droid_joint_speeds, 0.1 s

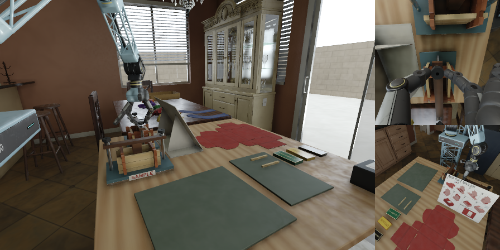R joints -17 41 30 106 -31 41 -109, 556 415 183, 1 -1 -100, -100 9 -1, 29, tips 0 -27 176, 30 124 157, 0 25 179, -30 121 160. Torso joints 529. Base. Camera 411 -574 439, 37 88 -29, 92 -40 -4

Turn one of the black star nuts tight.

[-0.24, -0.09, -0.35, 0.02, 0.35, -0.13, 1.21, 0.91, 0.000, 0.013, -0.017, 0.000, -0.015, 0.011, 0.000, -0.070, -0.023, 0.000, -0.031, 0.024, 0.000, 0.000, 0.000, 0.00]
